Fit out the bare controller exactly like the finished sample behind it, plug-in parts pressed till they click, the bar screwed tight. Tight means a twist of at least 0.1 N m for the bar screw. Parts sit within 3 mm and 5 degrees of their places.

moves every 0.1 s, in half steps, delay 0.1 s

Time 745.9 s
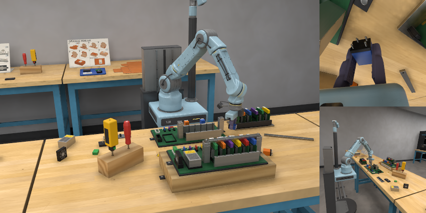C520 R592662624499600500554500584027e560556674

R501540496
R500532500
R499516503
R500504500500500500513
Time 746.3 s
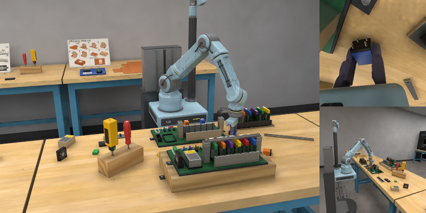C520 R593671622499600500553500585027e562561669

R500500500
hold
hold
hold
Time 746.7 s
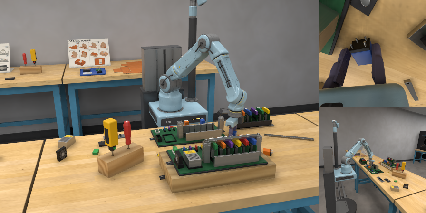C520 R593671622499600500553500585040e562561669

hold
R501496504
R504492505
R503492503505500509500
R503496501514500521500
R504498499520500533500
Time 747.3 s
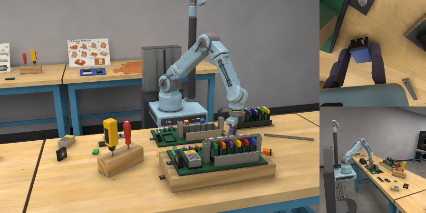C520 R593670623497600502553500585040e563561670

R503496497525500540500
R504494499527500541500
R504494499527500541500
R504494499525500542500
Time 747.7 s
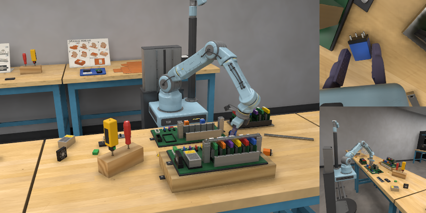C520 R594669623470594519553500585040e573572667

R503494497525500540500
R504494499523500536500
R504494499523500534500
R504494499522500533500
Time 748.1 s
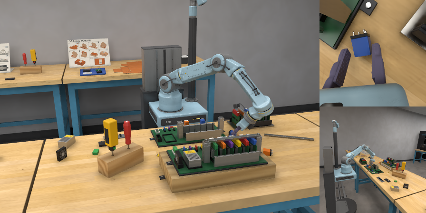C520 R594667622445576534553501585040e581589663

R501496497517500524500
R502498499510500518500
R502498499505500509500
R500500500503500503500
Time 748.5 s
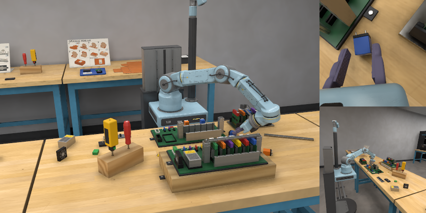C520 R595666622432560542553501585040e585603660

hold
hold
R491510505
R482518508500502500500
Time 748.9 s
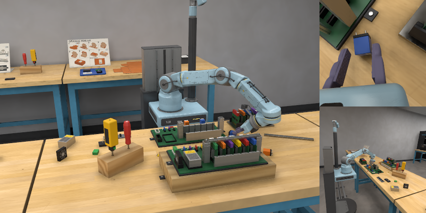C520 R595666622431559543553500585040e585604660

R480520509
R484518508
R491512503
R495504498
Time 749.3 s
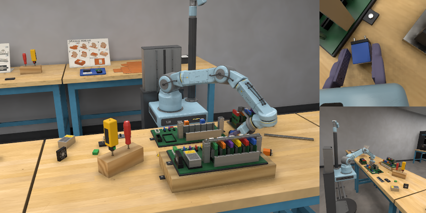C520 R592670623432559544554500584040e585602660

hold
R497504497
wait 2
R497502497
R497500497500500500460
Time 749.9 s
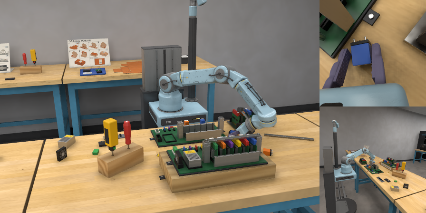C520 R591670624432559544554500584040e584602660

hold
hold
hold
hold
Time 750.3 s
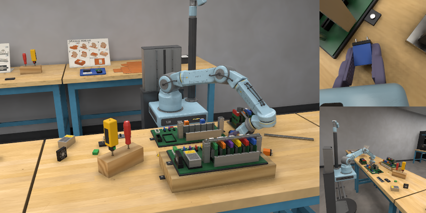C520 R591670623432559544554500584028e584602659

hold
hold
hold
R500478500497498499500
R498454501496496495500
